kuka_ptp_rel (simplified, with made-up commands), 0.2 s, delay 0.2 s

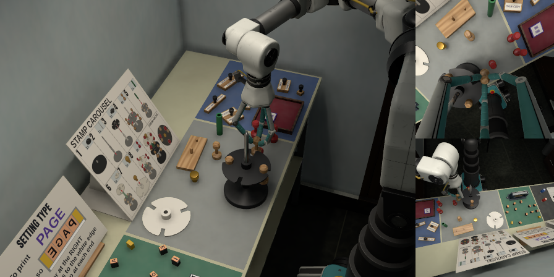R joints 79 51 -86 120 -102 88 37, 399 -141 131, 0 0 -100, -86 -52 0, 18, tips 0 -15 198, 14 8 199, -13 7 199. Torso joints 307. Base. Camera 74 830 1140, 31 -64 -70, -92 -40 -4

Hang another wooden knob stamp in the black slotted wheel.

PTP_REL {A1 -0.24, A2 -2.04, A3 -0.05, A4 -0.45, A5 -0.41, A6 0.29, A7 1.55}
GRIP(2.6)
